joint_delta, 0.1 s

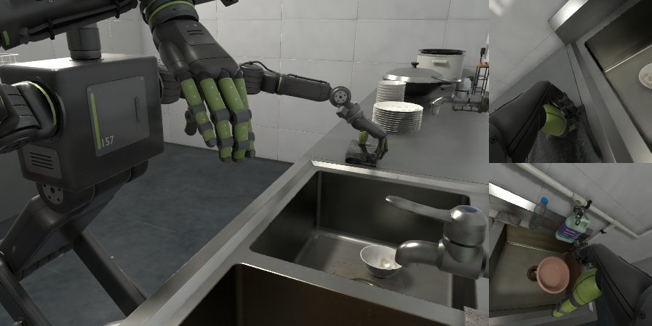R joints 123 46 -89 109 -97 104 -97, 460 -207 1109, 0 0 -100, 91 -42 0, 96, tips 15 -12 123, 21 106 124, 4 106 125, -13 107 122, -28 104 102. L joints 74 74 -84 59 101 -39 -14, 531 620 820, 7 1 -100, -99 -13 -7, 7, tips 15 -34 124, 21 -56 126, 4 -57 126, -13 -56 122, -27 -59 109. Torso joints 329. Camera 702 -600 1248, -43 83 -35, 89 45 -1

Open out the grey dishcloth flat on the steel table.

L497507499510498503505493t500495500i500507499m500505500r500506500l500505500
